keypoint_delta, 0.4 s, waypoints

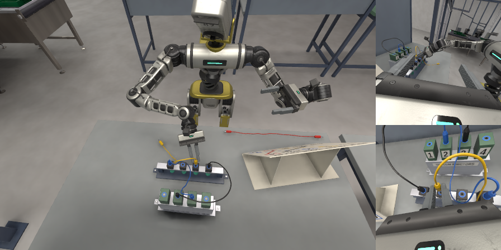R 2 688 326, 16 64 -75, -98 3 -19, 15. L 309 507 492, -99 7 -10, -10 1 99, 110. Base. Camera 842, -4 80 60, 100 5 0

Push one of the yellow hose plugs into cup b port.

R501509501483501497512500503 L500500500 B500500500
